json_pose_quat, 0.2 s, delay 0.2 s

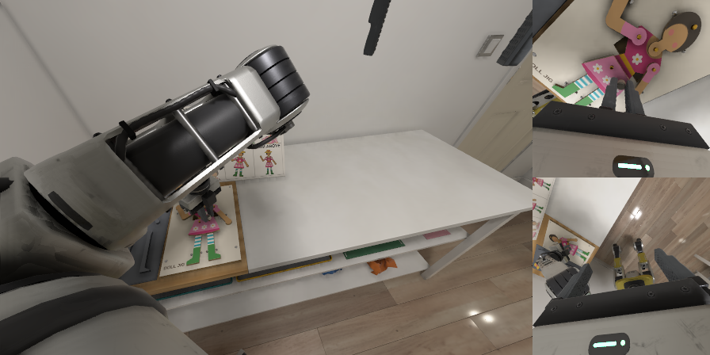R 404 4 1285, 0 0 -100, 0 -100 0, 110. L 347 382 834, 0 1 -100, 100 -7 0, 15. Base. Head 29 41. Camera 114 41 1309, 66 37 -65, 49 -87 0
{"right": {"position": [0.404, 0.004, 1.285], "rotation": [0.000, 1.000, 0.000, 0.000], "gripper": 0.110}, "left": {"position": [0.347, 0.382, 0.834], "rotation": [0.003, -0.730, -0.683, -0.001], "gripper": 0.015}, "base": [0.000, 0.000, 0.000], "head": [0.509, 0.713]}

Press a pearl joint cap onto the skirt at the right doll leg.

{"right": {"position": [0.403, 0.004, 1.285]}, "left": {"position": [0.347, 0.384, 0.830], "gripper": 0.008}}
